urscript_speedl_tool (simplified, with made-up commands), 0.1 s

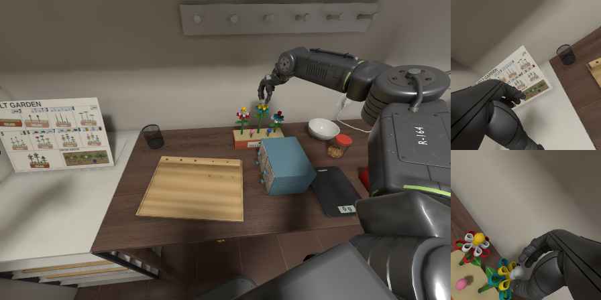R 166 347 637, 0 100 0, -34 0 94, 26, tips 13 20 104, 20 58 105, 5 58 106, -8 34 55, -18 33 50. L -458 240 179, 0 100 0, 36 0 -93, 81, tips 13 10 103, 18 -89 104, 3 -90 105, -11 -90 102, -24 -88 86. Base. Head -21 46. Camera 593, 0 72 70, 100 0 0

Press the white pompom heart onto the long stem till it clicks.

right: speedl(in_tool([-0.004, -0.001, -0.014, 0.00, 0.00, 0.00]), a=5)
right: rq_move(173)
right: set_thumb([0.000, 0.000, 0.000])
right: set_index([0.000, 0.000, 0.000])
right: set_middle([0.000, 0.000, 0.000])
right: set_ring([0.000, 0.000, 0.000])
right: set_little([0.000, 0.000, 0.000])
left: speedl(in_tool([0.000, 0.000, 0.000, 0.00, 0.00, 0.00]), a=5)
left: rq_move(0)
left: set_thumb([0.000, 0.000, 0.000])
left: set_index([0.000, 0.000, 0.000])
left: set_middle([0.000, 0.000, 0.000])
left: set_ring([0.000, 0.000, 0.000])
left: set_little([0.000, 0.000, 0.000])
set_base([0.000, 0.000, 0.00])
set_head([0.00, 0.00])
